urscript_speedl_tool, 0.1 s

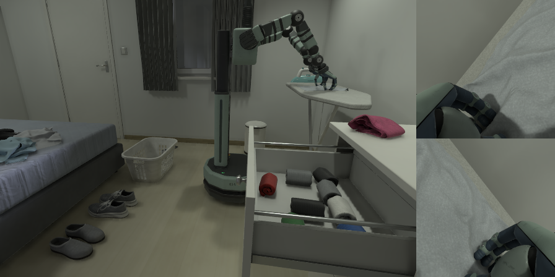R 794 174 1553, 0 100 0, 98 0 -19, 19, tips 12 20 105, 17 51 106, 4 52 105, -10 50 103. L 840 174 1791, 0 100 -2, -98 0 18, 20, tips 12 -21 104, 18 -54 105, 4 -54 105, -11 -52 102. Base. Camera 1066, 0 32 95, 100 0 0

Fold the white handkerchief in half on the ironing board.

speedl(in_tool([0.000, 0.000, 0.000, 0.00, 0.00, 0.00]), a=5) # right
rq_move(215) # right
set_thumb([0.000, 0.000, 0.000]) # right
set_index([0.000, -0.021, -0.001]) # right
set_middle([0.000, -0.014, 0.001]) # right
set_ring([0.000, -0.019, 0.001]) # right
speedl(in_tool([0.000, -0.004, 0.003, 0.00, 0.00, 0.00]), a=5) # left
rq_move(214) # left
set_thumb([0.000, -0.012, 0.003]) # left
set_index([0.000, 0.010, 0.002]) # left
set_middle([0.000, 0.010, 0.000]) # left
set_ring([0.000, 0.015, 0.000]) # left
set_base([0.000, 0.000, 0.00])
